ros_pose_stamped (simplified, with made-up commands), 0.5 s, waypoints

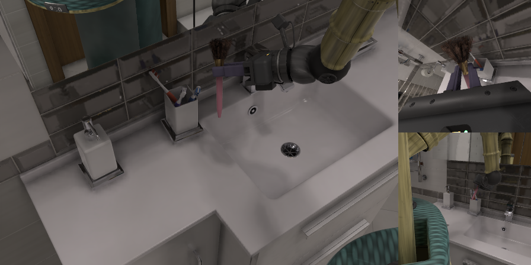R 404 -436 244, 92 -14 -36, -28 -87 -40, 17. Camera 322 231 833, 12 -63 -76, -98 -19 0
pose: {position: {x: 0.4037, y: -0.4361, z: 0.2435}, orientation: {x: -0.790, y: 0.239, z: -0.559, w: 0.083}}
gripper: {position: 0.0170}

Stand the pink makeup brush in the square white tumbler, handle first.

pose: {position: {x: 0.4438, y: -0.4930, z: 0.2534}, orientation: {x: -0.753, y: 0.076, z: -0.648, w: 0.086}}
gripper: {position: 0.0000}
